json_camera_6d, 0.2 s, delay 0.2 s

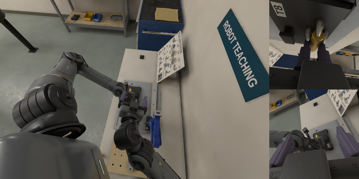R -1 36 527, 12 -58 80, 96 28 7, 94. L -40 23 885, 8 -19 98, -99 -12 6, 19. Base. Head 61 61. Camera 1603, 0 -48 -88
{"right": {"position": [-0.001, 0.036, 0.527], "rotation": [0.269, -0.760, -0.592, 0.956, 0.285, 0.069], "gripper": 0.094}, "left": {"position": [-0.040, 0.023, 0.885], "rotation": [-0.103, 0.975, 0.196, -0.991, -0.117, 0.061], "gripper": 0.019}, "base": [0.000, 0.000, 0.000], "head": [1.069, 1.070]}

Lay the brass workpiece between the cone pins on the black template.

{"right": {"position": [-0.001, 0.036, 0.527], "rotation": [0.269, -0.760, -0.592, 0.956, 0.285, 0.069], "gripper": 0.094}, "left": {"position": [-0.039, 0.025, 0.887], "rotation": [-0.103, 0.975, 0.196, -0.991, -0.117, 0.061], "gripper": 0.000}, "base": [0.000, 0.000, 0.000], "head": [1.067, 1.070]}
